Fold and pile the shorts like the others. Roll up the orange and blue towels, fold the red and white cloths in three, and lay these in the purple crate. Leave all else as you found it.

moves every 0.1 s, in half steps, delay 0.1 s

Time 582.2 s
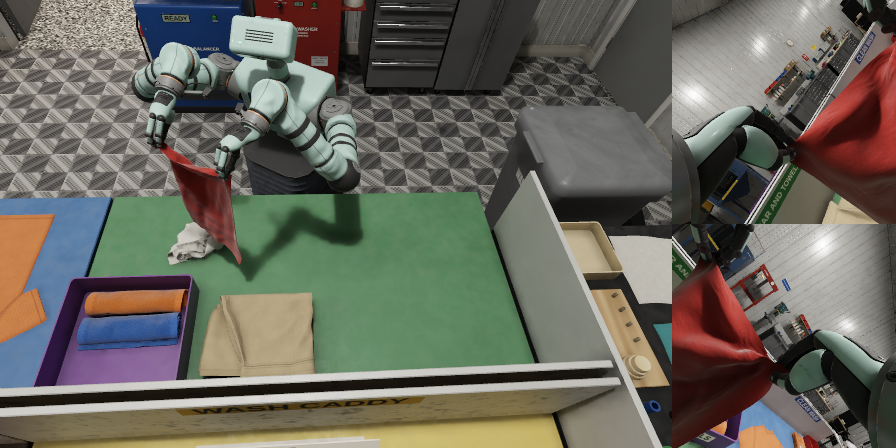C555 R401670425475585453493450414001t514533603i518546604m504548604e368689504 L444670402475585453543553573000t513466603i518454604m503454604e512702435

hold
hold
hold
hold
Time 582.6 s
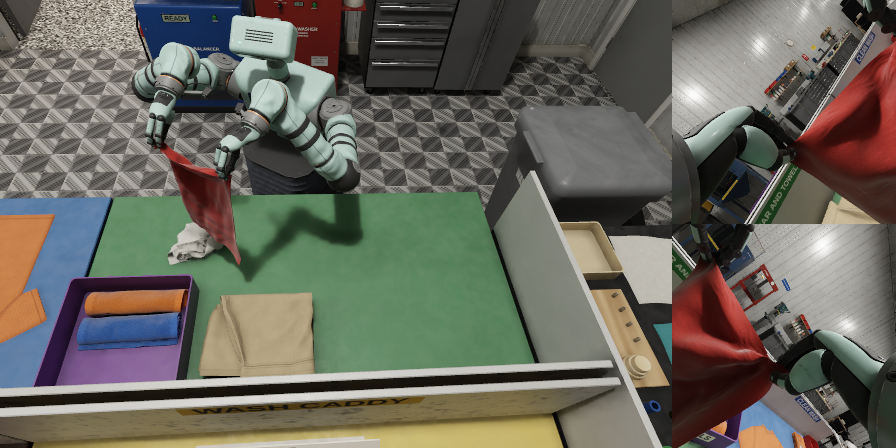C555 R401670425475585453493450414001t514533603i518546604m504548604e368689504 L444670402475585453543553573000t513466603i518454604m503454604e512702435

hold
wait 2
R490500506 L493500506
R480502510500502500500 L487502505
R470504512 L480502506
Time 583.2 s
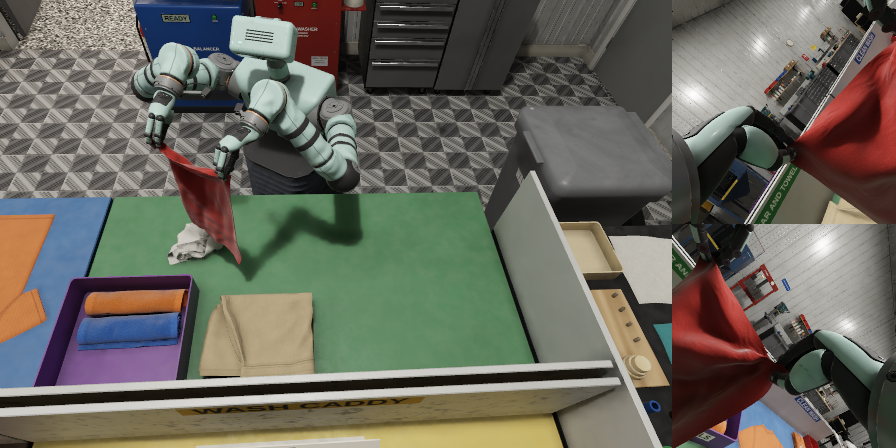C555 R400671425475585453493450414001t514533603i518546604m504548604e368689504 L443671402475585453543553573000t513466603i518454604m503454604e512702435

R465504514 L477502507
R463504513 L476504509
R460506514499502497500 L476506509
R462506515 L475506506
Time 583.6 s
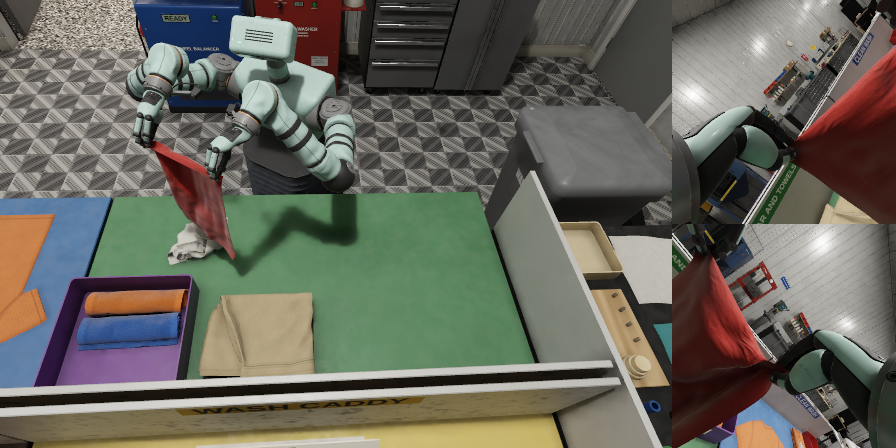C555 R393672427475585453492450414001t514533603i518546604m504548604e363692507 L438672403475585453543553573000t513466603i518454604m503454604e509702435

R460506514500502500500t500506498 L475506506
R462504515500502500500 L477506507
R465506512m500499500 L480506506
R468504511500502500500 L484504506
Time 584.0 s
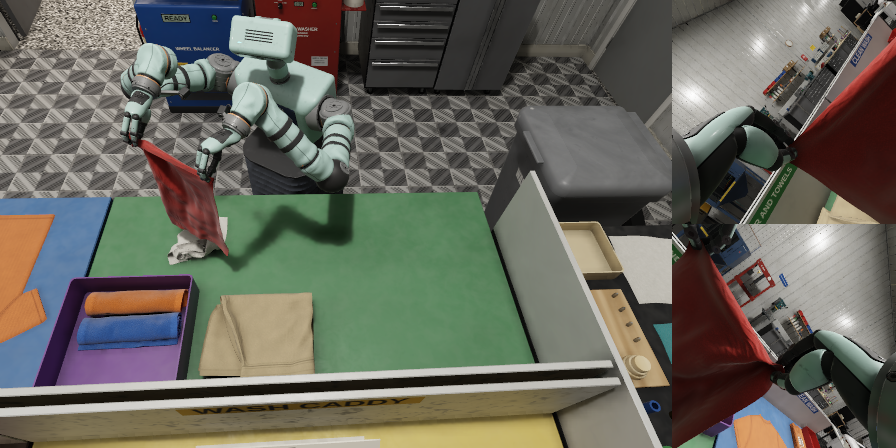C555 R384674430475585453490450414001t514534603i518547605m504548604e357695510 L432674404475585453543553573000t514466603i518454605m503454604e505702435

R475502510 L489502504m500501500
R485498508500502500500 L495498502
R496498505
Li499506498
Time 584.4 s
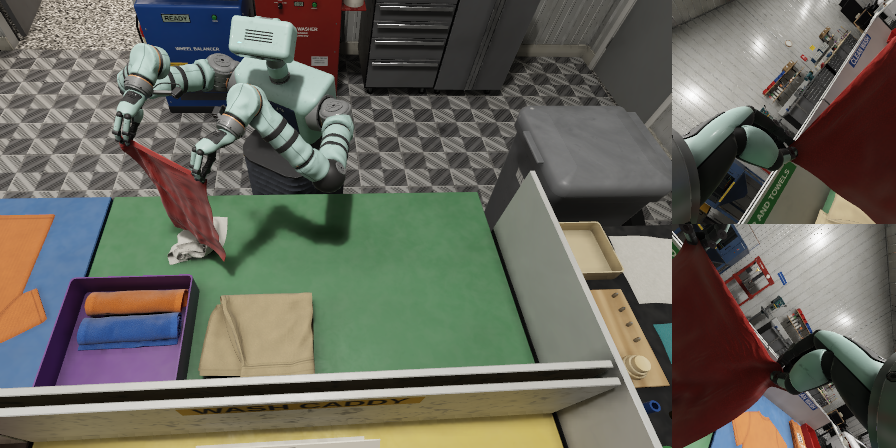C555 R380675431475585453489449414000t514534603i518547605m504547604e354697513 L429675404475585453543553573000t514466603i518454605m503455604e502703435

hold
hold
hold
hold
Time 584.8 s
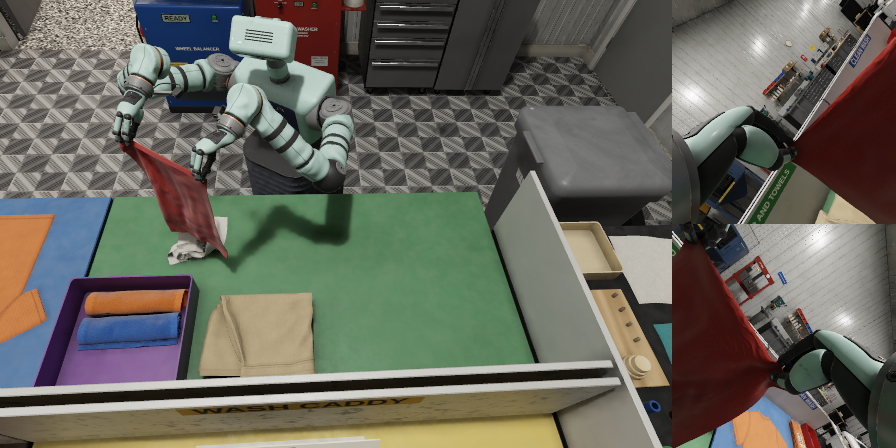C555 R380675431475585453489450414000t514534603i518547605m504547604e354697513 L429675404475585453543553573000t514466603i518454605m503455604e502703435

hold
hold
hold
hold
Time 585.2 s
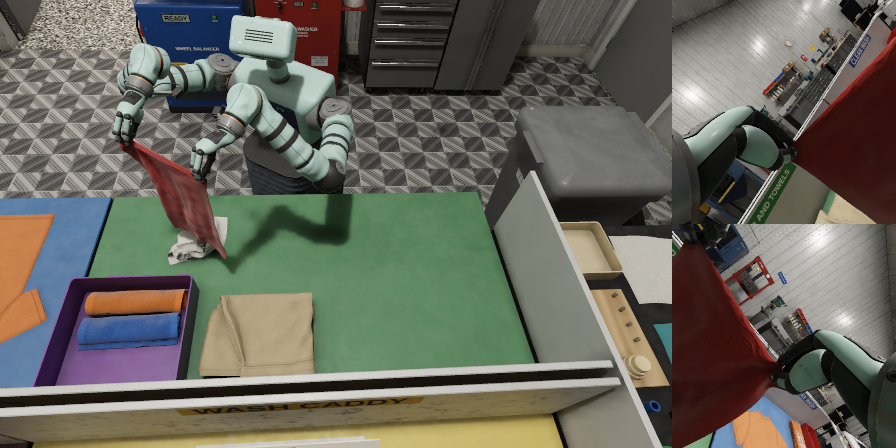C555 R380675431475585453489450414000t514534603i518547605m504547604e354697513 L429675404475585453543553573000t514466603i518454605m503455604e502703435

hold
hold
B500500501
B498501508
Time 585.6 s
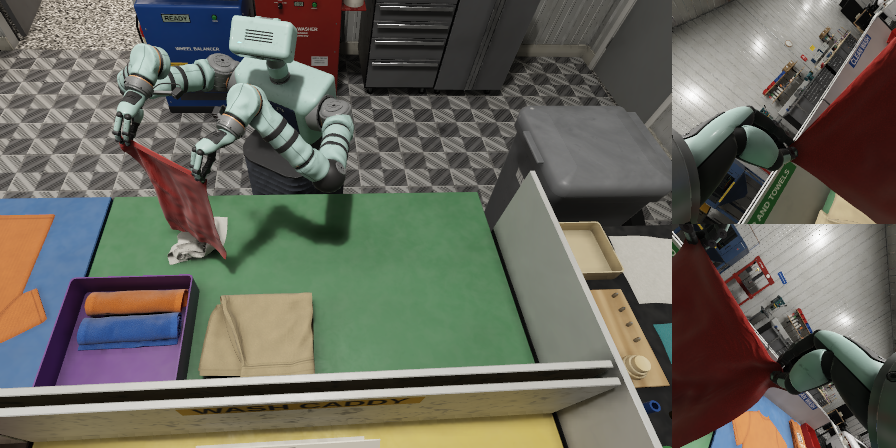C555 R380675431475585453489450414000t514534603i518547605m504547604e354697513 L429675404475585453543553573000t514466603i518454605m503455604e502703435

B495503521
B492506534
B489508546
B486509557
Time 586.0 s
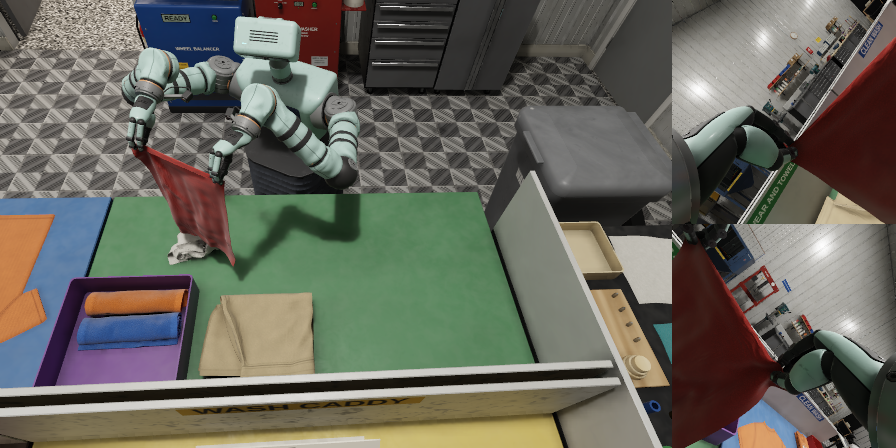C555 R392675426479585451496450414000t514534603i518547605m504547604e359697507 L443675403479585451538553576000t514466603i518454605m503455604e512703438

B484510565
B484511570
B483511573
B482511573
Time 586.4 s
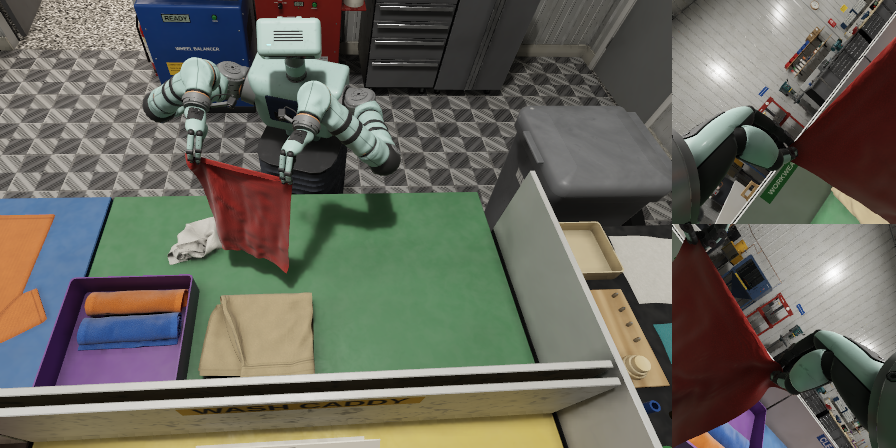C555 R428675417489585448513450415000t514534603i518547605m504547604e377696491 L483675405489585448521553582000t514466603i518454605m503455604e541703453

B483511570
L502496505500500500500 B485510564
B487508556
B489507545
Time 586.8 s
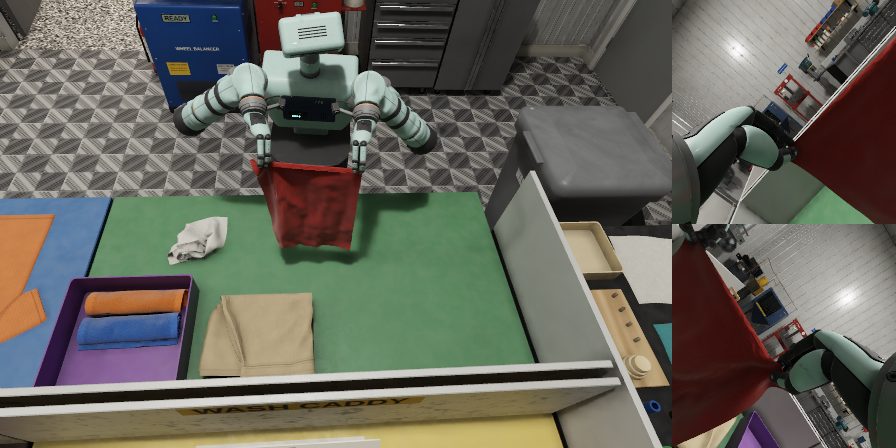C555 R462675416499585447529450419000t514534603i518547605m504547604e401696478 L518675415499585447506553584000t514466603i518454605m503455604e569703475

B492505533
B495503520
hold
hold
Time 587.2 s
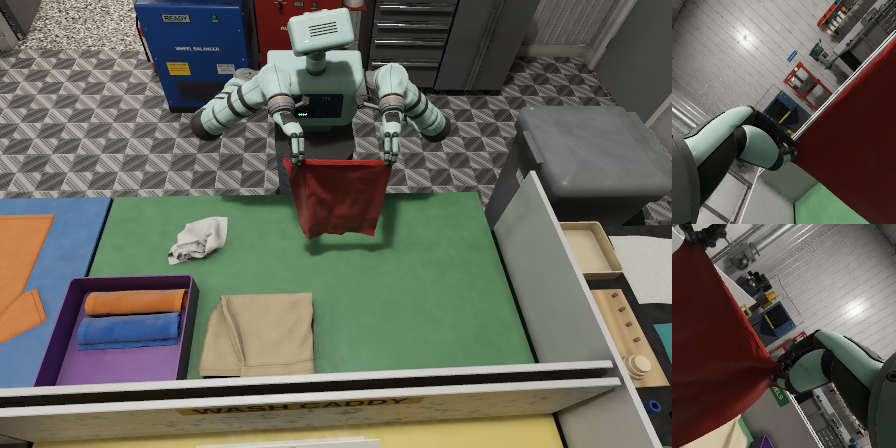C555 R482675419504585447538450422000t514534603i518547605m504547604e414697473 L538675423504585447496553585000t514466603i518454605m503455604e581703488

R496498500 L496498500 B500500500
L498496504
hold
R501496503 L505496503
